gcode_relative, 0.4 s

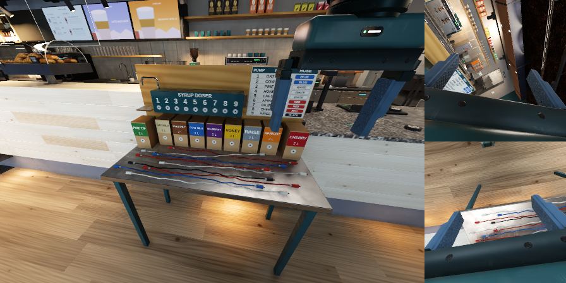R 331 -123 1242, 0 0 -100, 0 100 0, 110. L 474 298 1500, 90 -32 30, -42 -44 80, 110. Base. Head 7 30. Camera 119 10 1325, 86 10 -50, 12 -99 0

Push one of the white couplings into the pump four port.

T2 G91 G1 X-44.7 Y26.5 Z-48.8 A39.7 B-13.7 C-3.6 S110.0
